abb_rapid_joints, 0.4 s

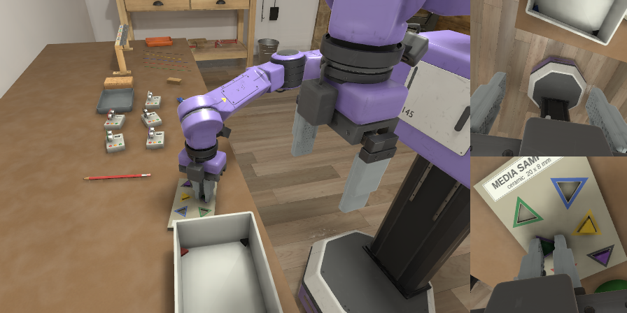R joints 84 12 96 48 47 109 132, 648 -107 27, 0 0 -100, 75 -66 0, 15. L joints 147 11 32 67 9 -107 57, 563 168 299, 0 0 -100, 0 -100 0, 94. Torso joints 650. Camera 763 374 520, -29 -74 -61, -94 35 2
T_ROB_R: MoveAbsJ [84.2,12.0,96.3,47.9,47.0,109.4,131.6], vmax, fine, tool0;
T_ROB_R: g_MoveTo 15.0;
T_ROB_L: MoveAbsJ [146.5,11.5,31.7,66.8,8.6,-107.1,57.3], vmax, fine, tool0;
T_ROB_L: g_MoveTo 94.0;
Set_torso [650.3];

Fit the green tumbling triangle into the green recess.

T_ROB_R: MoveAbsJ [86.2,8.2,96.8,43.1,46.5,111.5,137.4], vmax, fine, tool0;
T_ROB_R: g_MoveTo 10.1;
